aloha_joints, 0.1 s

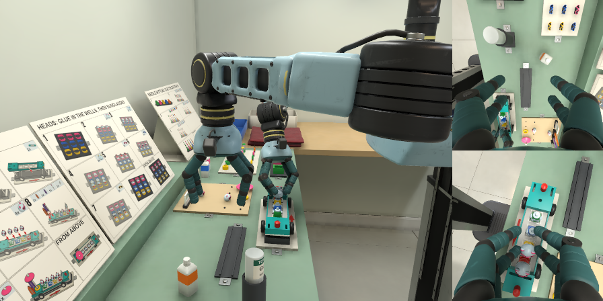R joints 97 43 -115 122 -80 46 -126, 341 -30 93, -13 45 -88, 96 28 -1, 18, tips 19 -17 131, 19 17 131, -19 18 131, -19 -18 131. L joints 103 61 -98 109 -83 91 48, 453 258 202, 0 0 -100, 100 2 0, 69, tips 19 43 131, 19 -43 131, -19 -43 131, -19 43 131. Torso joints 674. Base. Camera 345 814 450, 16 -95 -28, -99 -16 -1
[1.802, 1.068, -1.716, 1.900, -1.447, 1.587, 0.844, 0.62, 0.019, 0.043, 0.131, 0.019, -0.043, 0.131, -0.019, -0.043, 0.131, -0.019, 0.043, 0.131, 1.689, 0.748, -2.008, 2.133, -1.392, 0.808, -2.198, 0.16, 0.019, -0.017, 0.131, 0.019, 0.017, 0.131, -0.019, 0.018, 0.131, -0.019, -0.018, 0.131, 0.674, 0.000, 0.000, 0.000]

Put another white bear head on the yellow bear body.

[1.802, 1.067, -1.716, 1.899, -1.447, 1.587, 0.844, 0.62, 0.019, 0.043, 0.131, 0.019, -0.042, 0.131, -0.019, -0.043, 0.131, -0.019, 0.043, 0.131, 1.682, 0.744, -2.012, 2.128, -1.398, 0.801, -2.199, 0.16, 0.018, -0.017, 0.131, 0.019, 0.017, 0.132, -0.019, 0.000, 0.125, -0.019, 0.000, 0.124, 0.674, 0.000, 0.000, 0.000]
